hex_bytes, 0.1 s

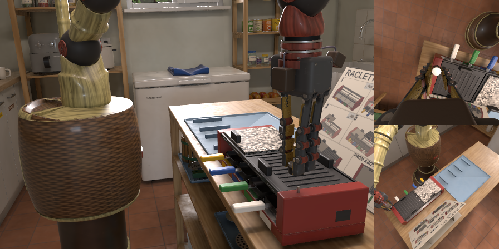R 182 237 580, 1 100 1, -49 -1 87, 25. Camera 408, -1 28 96, 100 4 0

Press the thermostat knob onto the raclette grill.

80E7F9800800800800FF8
